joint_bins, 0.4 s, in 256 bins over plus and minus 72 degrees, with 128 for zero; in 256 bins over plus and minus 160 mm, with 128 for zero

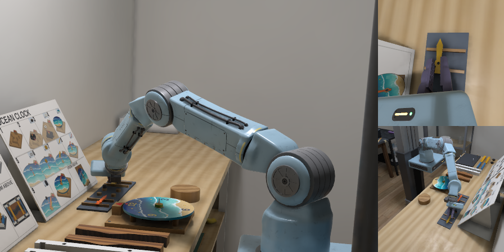R joints 32 70 -17 61 132 -23 96, 606 -566 29, 18 -74 -65, -97 -23 0, 13. Torso joints 507. Base. Camera 118 1311 534, 14 -98 -17, -99 -15 5

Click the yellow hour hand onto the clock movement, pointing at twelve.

128 124 129 131 128 128 126 0 128 128 128 128
